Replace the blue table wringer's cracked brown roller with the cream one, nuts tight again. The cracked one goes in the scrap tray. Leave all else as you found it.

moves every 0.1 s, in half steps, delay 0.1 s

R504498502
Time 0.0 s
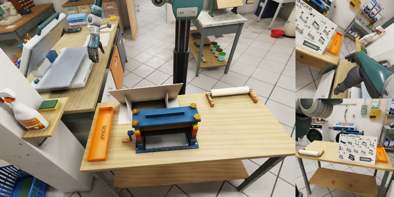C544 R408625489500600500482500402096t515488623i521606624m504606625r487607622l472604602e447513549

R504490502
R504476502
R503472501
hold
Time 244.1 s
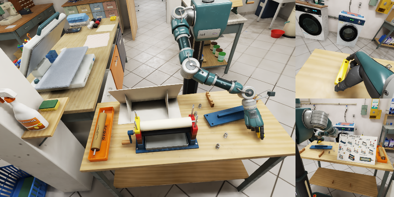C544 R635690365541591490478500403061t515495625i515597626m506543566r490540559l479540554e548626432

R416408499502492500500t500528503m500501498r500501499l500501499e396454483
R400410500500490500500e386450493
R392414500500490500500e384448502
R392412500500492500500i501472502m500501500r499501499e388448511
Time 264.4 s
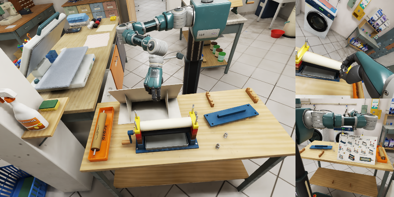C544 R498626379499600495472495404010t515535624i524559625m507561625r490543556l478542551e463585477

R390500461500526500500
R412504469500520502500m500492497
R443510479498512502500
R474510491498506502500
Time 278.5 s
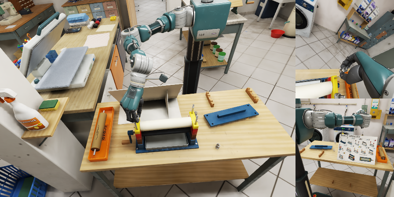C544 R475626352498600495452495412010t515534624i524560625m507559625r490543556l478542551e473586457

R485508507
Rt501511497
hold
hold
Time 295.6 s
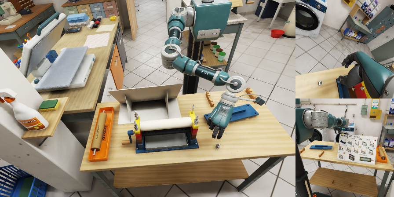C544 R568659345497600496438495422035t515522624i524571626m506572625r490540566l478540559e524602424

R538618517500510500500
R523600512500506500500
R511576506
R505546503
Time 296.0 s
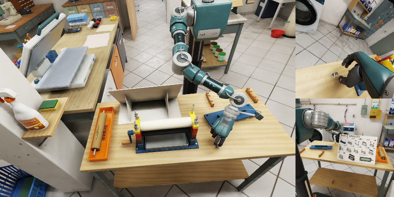C544 R576683348496600497432495427035t515522624i524571626m506572625r490540566l478540559e537614426

hold
R500502502
hold
R500498502
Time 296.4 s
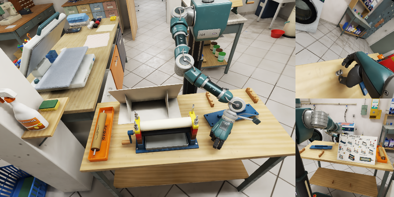C544 R576689349497600496432495427035t515522624i524571626m506572625r490540566l478540559e540617427

R500502502
R503518504
R503534504
R503538504
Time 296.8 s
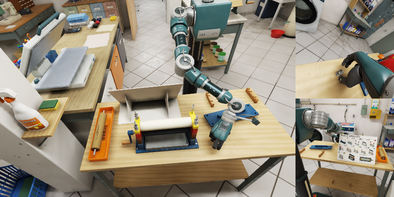C544 R576690348497600496432495427035t515522624i524571626m506572625r490540566l478540559e540617427

R501530504t500503500i500497500m500497500
R501516504t500505500i500494500m500495500
Ri500494500m500495500
R502500502t500504500i500494500m500495500
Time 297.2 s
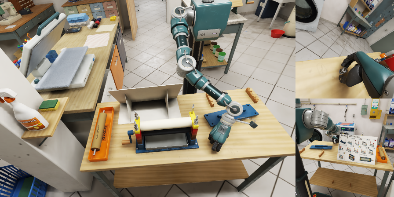C544 R576697349497600496432495427027t515525624i524567626m506568625r490540566l478540559e543620429

Rt500504500i500494500m500495500
Ri500494500m500495500
Rt500504500i500494500m500495500
Rt500504500i500495500m500495500
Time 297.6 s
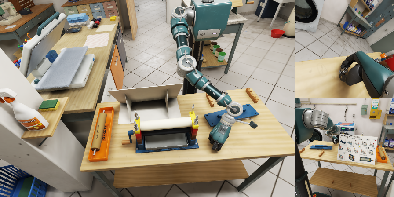C544 R576697349497600496432495427016t515530624i524560626m506562625r490540566l478540559e543620429

Rt500504500m500495500
Rt500504499i499497499m500498499
Rt501511496i498494497m499496497r500501498l501500498
Rt502518494i498491496m499493496r500500497
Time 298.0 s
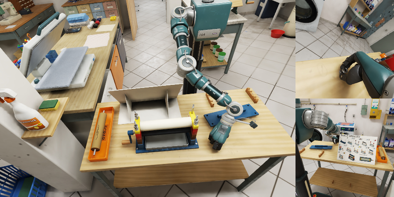C544 R576697349497600496432495427012t515531625i524557626m506558626r490540566l478540559e543620429

Rr500500497l501500497
Rt502517495i498490497m500492497r500500497
R500494502r500500497l500500498e503492495
R500482502r500500497l500500498
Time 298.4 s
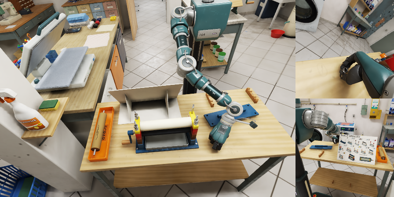C544 R576697349497600496432495427009t515533624i524557626m506558625r490540562l479540556e543620429

R500466502t502517494i498490496r500500497l500500498
R501444504
R497426505r500501498l500501498
R488400511500496500500e446454485
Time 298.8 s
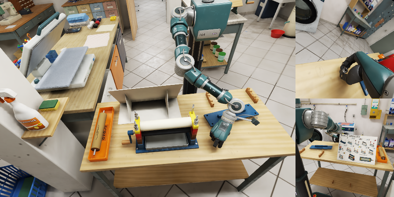C544 R576689349497600496432495427009t515533624i524556626m506558625r490540559l479540553e540617427

R479384517500494500500e430444488
R468372523500490500500r500501498l500501499e419438492
R465372528500488500500e418440501
R461372528500488502500e424440506
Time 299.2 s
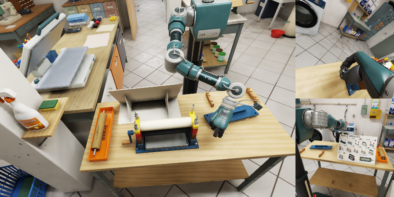C544 R572669351497600496435495424009t515533624i524556626m506558625r490541557l478541552e526607425

R461372528502488502500r499502499e429438511
R461372528502486500500e433440514
R459374531502486500500e435444520
R448394537500488500500e428452529
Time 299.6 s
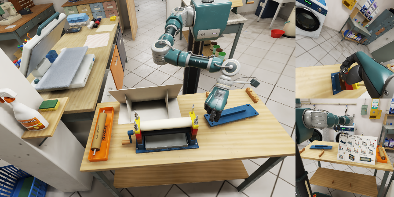C544 R563640357497600495443494418009t515533624i524556626m506558625r490543556l478542551e511594427

R434420546500488502500e424464538
R420456555502488502500e409482555
R418482558502488500500e411492563
R436504546
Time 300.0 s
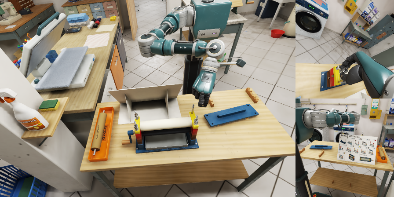C544 R551626365497600495450494414009t515533624i524556626m506558625r490543556l478542551e495587435

R463512530500496500500
R488512513
hold
hold
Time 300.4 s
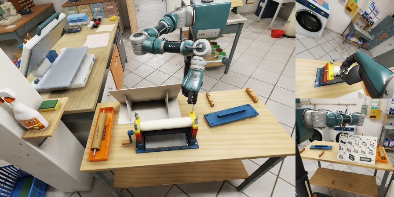C544 R541628372498600495453494412009t515533624i524556626m506558625r490543556l478542551e485588443

hold
hold
R506502507
R510508508
R512514508
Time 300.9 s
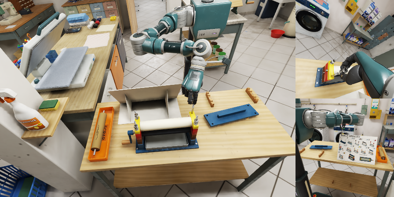C544 R541628372498600495453495412009t515533624i524556626m506558625r490543556l478542551e485588443

R507516505
R503516504
R500514502
hold
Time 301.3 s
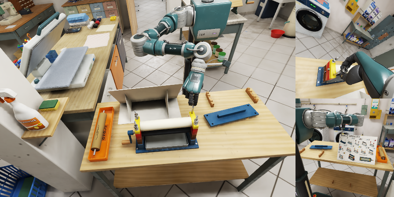C544 R542632373498600495453495412009t515533624i524556626m506558625r490543556l478542551e486589443

hold
hold
R503514504
R503532504
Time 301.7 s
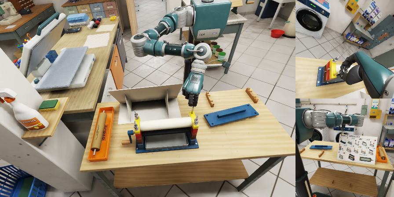C544 R542633372498600495453495412009t515533624i524556626m506558625r490543556l478542551e486590443

R502544502
R500546502
R501542504
R503538504e498510502
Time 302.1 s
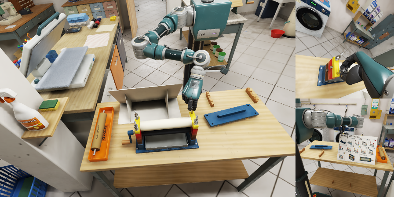C544 R542641372498600495453495412009t515533624i524556626m506558625r490543556l478542551e486593443

R500528502
R500520502
R501510504
hold
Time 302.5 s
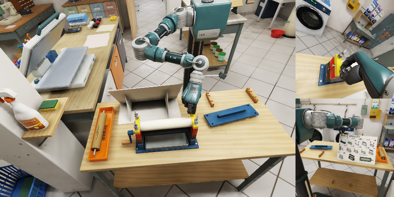C544 R542646372498600495453495412009t515533624i524557626m506558625r490543556l478542551e486595443

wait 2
Rt500508497i499495498m500496498
Rt499500500i500499500m500499500
Rt500499500i500501500m500501500
Rt500499500i500502500m500502500
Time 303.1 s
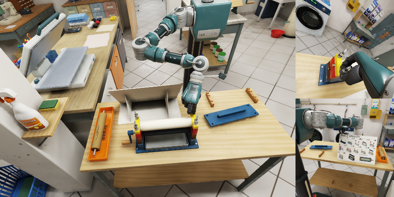C544 R542647372498600495453494412012t515532624i524558626m506559626r490543556l478542551e486596443

Rt500498500i499502500m500502500
R502498502t500498500i499502500m500503500
Rt500493500i500510499m500508500r500498504l500499502
Ri500510499r500499503l501497503
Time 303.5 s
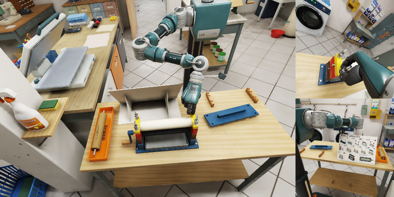C544 R542647373498600495453495412017t515529624i524561626m506562625r490543556l478542551e486596444

Rt500496500i500506500r500498507l501498505
Rt500500501r500500504l500499503
R502492502t500501500r500500504l500500502
R502480502t500501500r500500502l500500502
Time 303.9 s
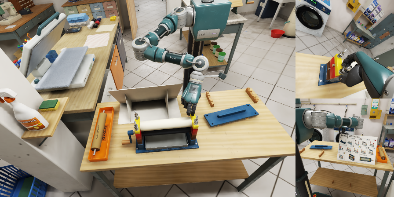C544 R542647373498600495453495412029t515524624i524569626m506568625r490541562l478539556e486596443

R502466502r500500502
R502456502r500500502l501500502
R502452502l501500502
R503454504r500499501
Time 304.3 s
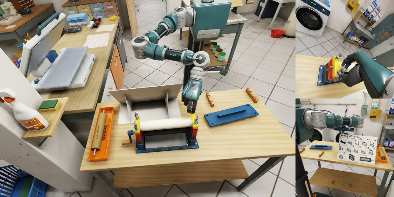C544 R542640372498600495453495412028t515525624i524569626m506568625r490541565l479539559e486593443

R505450503t500495500i500505500m500506500
R509442504t500489500i500511500m500511500
R529442512500494500500t500485500i500515500m500515500e512472487
R558452523502486500500t500483500i500516500m500517500e517474482
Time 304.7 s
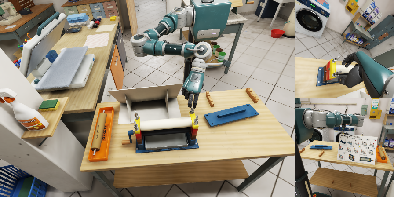C544 R543631373498600495453495412039t515520624i524574626m506574626r490540566l479539560e486590442

R586478531502478498500t500482500i500517500m500517500e526486476
R602508538502474498500t500482500i500517500m500517500e533508473
R604538540502472498500t500484498i500513499m500516499e541522471
R600562539502472498500i500508498
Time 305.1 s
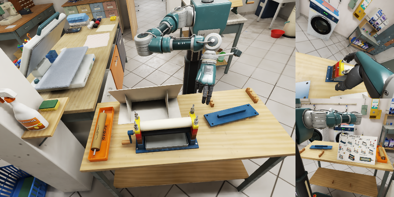C544 R560627379500600496467496406091t515494625i524600626m506599626r490540566l479539560e491587438

R595578535501472496500m500505500
R591584536501472496500
R591584534499472496500i500503499
R591584534499472496500e546546484
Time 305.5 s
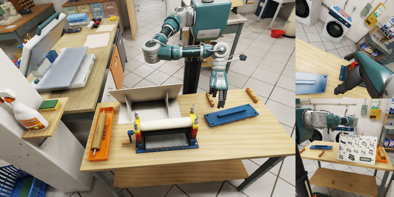C544 R577641385502600497484497401096t515488623i524603625m506607625r490540566l479539560e499595433

R593586534501472496500e548544486
R591584534501472496500
R589586537501472496500
R587586535500472498500
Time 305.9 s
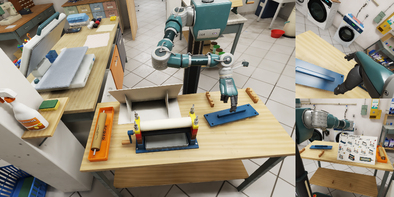C544 R595658391505600498503498400096t515488623i524606624m506607626r490540566l479539560e510605430

R575588529500476498500e549548500
R555588521500482498500e538542504
R531578512500490498500e524538509
R513562505e512532510
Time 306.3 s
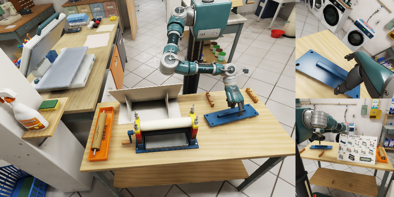C544 R611678397507600499521498402096t515488623i524606624m506607626r490540566l479539560e520615430

R505538503
R500518502
hold
hold
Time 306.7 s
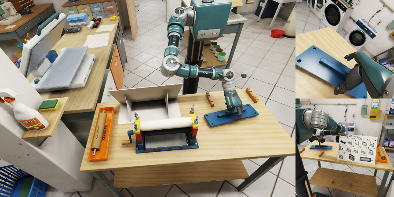C544 R612685397507600499521498402096t515488623i524606624m506607626r490540566l479539560e522620431

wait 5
Ri499500500r500500502
Rm499500500r500499515l501498506
Ri498500500m498500500r498512541l500501528
Ri498500500r496547552l496527546
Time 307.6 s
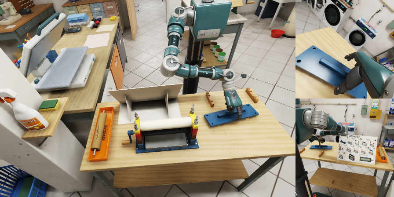C544 R612685397507600499521498402096t515488623i523606624m506607626r490538577l479537565e522620431

Rr497561536l492557537
Rm499500500r500551511l494556514
Rr501521499
R503500504r501509498l500513495
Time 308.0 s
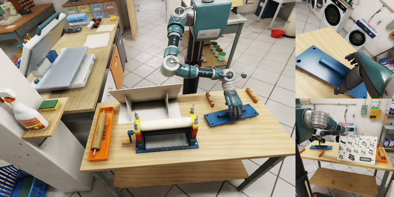C544 R612685397507600499521498402096t515488623i521606624m504607626r487601623l472593608e522620431

Rl499509496
Rr500503500
hold
hold
Rl500502499
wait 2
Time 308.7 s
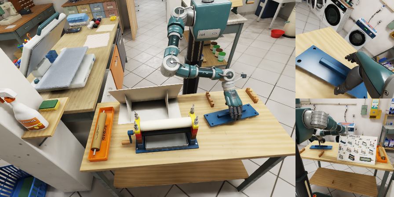C544 R612685398507600499521498402096t515488623i521606624m504607626r488607622l472603603e522620431

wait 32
R502518502
R504538501
R507552503500502500500
R507550503
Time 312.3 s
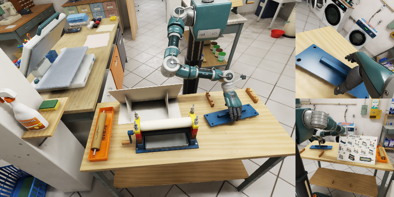C544 R612689397507600499521498402096t515488623i521606624m504607626r488607622l472604602e522622432

R505542503e512516508
R500530502
R500516502
hold
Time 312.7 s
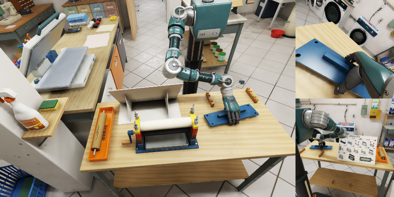C544 R612697397507600499520498402096t515488623i521606624m504607626r488607622l472604602e525625434

hold
Rt500509502m500497500r500497500l500498501
Rt500511502m500491500r500492500l500494503
Rm500489500r500488500l500492504
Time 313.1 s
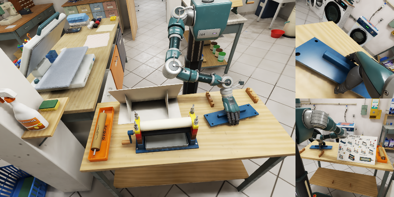C544 R612698398507600499520498402096t515492624i521606624m504605626r488604622l472603603e525626434

Rt500501500m500489500r500490500
Rt501519502i500489503m500499500r500501500l500504498
Rt502540500i499479505m500497501r500504500l500502499
Rt503556493i499472504m500493500r500503500
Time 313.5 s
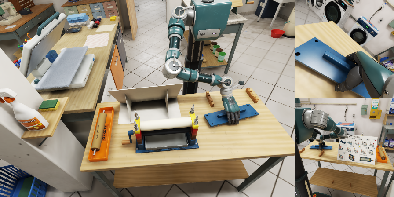C544 R612698398507600499521498402087t515498624i521604625m504596626r488598622l472600604e525626434

R502498500t503550493m500489500r500491501
R502496500t503550491i499468504m500486499
R502486500r500490501
R502476502
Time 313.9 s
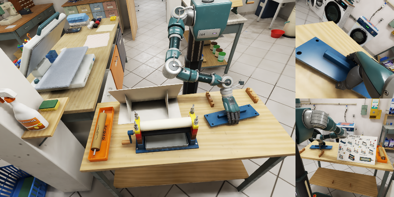C544 R612698398507600500520498402083t516501625i521603625m504596626r487598622l472601604e525626434

R502466502
R502462502
R500442500
R498424498e488462482
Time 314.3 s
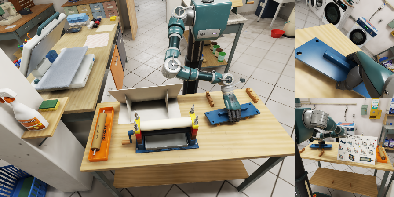C544 R612692398507600499520498402083t516501625i521603625m503595626r487598622l472601604e524624433

R492408491t501550491i500471504r501491501e481450479
R485404485500502500500e478446480
R474400475500504500500e472440483
R467402470500504502500
